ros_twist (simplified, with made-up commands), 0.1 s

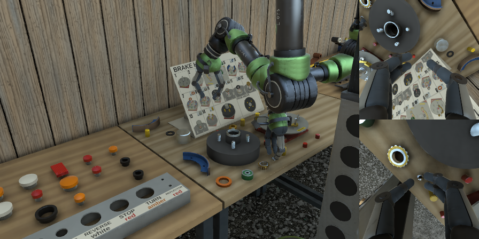R 137 100 31, 0 0 -100, 86 -51 0, 19, tips 0 -19 146, 12 18 147, -12 18 147. L 380 183 202, 0 0 -100, 80 60 0, 30, tips 0 24 145, 12 -23 147, -12 -23 147. Base. Camera -429 914 618, 73 -54 -43, -61 -79 -5

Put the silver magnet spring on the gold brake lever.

right_twist: {linear: {x: -0.001, y: 0.004, z: -0.012}, angular: {x: 0.00, y: 0.00, z: 0.00}}
right_gripper: {position: 0.019}
right_thumb: {thumb_x: 0.000, thumb_y: 0.000, thumb_z: 0.000}
right_index: {index_x: 0.000, index_y: 0.000, index_z: 0.000}
right_middle: {middle_x: 0.000, middle_y: 0.000, middle_z: 0.000}
left_twist: {linear: {x: 0.000, y: 0.000, z: 0.000}, angular: {x: 0.00, y: 0.00, z: 0.00}}
left_gripper: {position: 0.031}
left_thumb: {thumb_x: 0.000, thumb_y: 0.000, thumb_z: 0.000}
left_index: {index_x: 0.000, index_y: 0.000, index_z: 0.000}
left_middle: {middle_x: 0.000, middle_y: 0.000, middle_z: 0.000}
cmd_vel: {linear: {x: 0.000, y: 0.000}, angular: {z: 0.00}}
